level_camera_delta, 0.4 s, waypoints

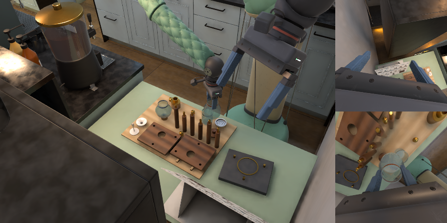R 142 966 981, 0 100 0, -27 0 96, 51. L 118 392 413, -49 81 -33, -49 6 87, 110. Camera 1164, -5 72 69, 100 7 0

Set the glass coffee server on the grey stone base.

R596509392500500500494 L501500500
